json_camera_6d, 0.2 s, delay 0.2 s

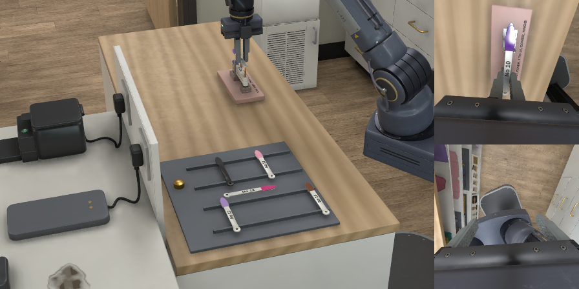R 551 -446 2062, 2 85 52, 86 -28 42, 110. L 72 -252 2091, 3 85 52, 96 -16 22, 11. Base. Camera 1000, -2 -85 -53
{"right": {"position": [0.551, -0.446, 2.062], "rotation": [-0.509, -0.439, 0.740, 0.860, -0.284, 0.424], "gripper": 0.110}, "left": {"position": [0.072, -0.252, 2.091], "rotation": [-0.268, -0.494, 0.827, 0.963, -0.162, 0.215], "gripper": 0.011}, "base": [0.000, 0.000, 0.000]}

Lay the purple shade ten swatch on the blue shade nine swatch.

{"right": {"position": [0.551, -0.446, 2.061], "rotation": [-0.509, -0.439, 0.740, 0.860, -0.285, 0.423], "gripper": 0.110}, "left": {"position": [0.071, -0.250, 2.099], "rotation": [-0.268, -0.500, 0.824, 0.963, -0.162, 0.216], "gripper": 0.008}, "base": [0.000, 0.000, 0.000]}
